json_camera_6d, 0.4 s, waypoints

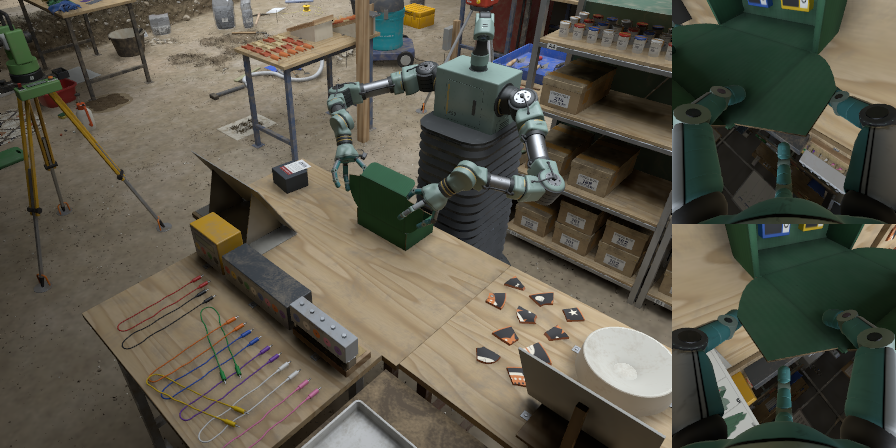R 52 -146 1982, 12 98 -14, 13 -16 -98, 96, tips 0 -56 147, 49 28 147, -48 28 147. L 247 -33 1813, -68 50 54, 70 66 27, 96, tips 0 56 147, 49 -28 147, -48 -28 147. Base. Camera 2030, -4 -80 -60
{"right": {"position": [0.052, -0.146, 1.982], "rotation": [0.984, -0.104, 0.147, 0.129, -0.158, -0.979], "gripper": 0.096, "thumb": [0.000, -0.056, 0.147], "index": [0.049, 0.028, 0.147], "middle": [-0.048, 0.028, 0.147]}, "left": {"position": [0.247, -0.033, 1.813], "rotation": [0.220, -0.556, 0.802, 0.702, 0.661, 0.266], "gripper": 0.096, "thumb": [0.000, 0.056, 0.147], "index": [0.049, -0.028, 0.147], "middle": [-0.048, -0.028, 0.147]}, "base": [0.000, 0.000, 0.000]}

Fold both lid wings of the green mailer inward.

{"right": {"position": [0.062, -0.152, 1.990], "rotation": [0.996, 0.022, -0.085, -0.081, -0.120, -0.989], "gripper": 0.096, "thumb": [0.000, -0.057, 0.147], "index": [0.048, 0.028, 0.147], "middle": [-0.048, 0.028, 0.147]}, "left": {"position": [0.257, -0.038, 1.821], "rotation": [-0.045, -0.595, 0.802, 0.741, 0.518, 0.426], "gripper": 0.097, "thumb": [0.000, 0.057, 0.146], "index": [0.048, -0.029, 0.147], "middle": [-0.049, -0.028, 0.147]}, "base": [0.000, 0.000, 0.000]}
